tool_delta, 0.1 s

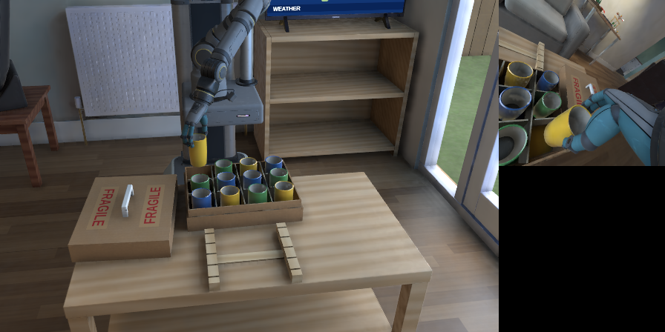R -158 622 1247, 1 100 0, -59 0 -81, 46, tips 12 7 105, 17 66 105, 3 66 105. Base. Camera 1256, 0 49 87, 100 0 0

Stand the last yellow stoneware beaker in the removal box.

R499501539500500500485t502518498i500488498m501494498
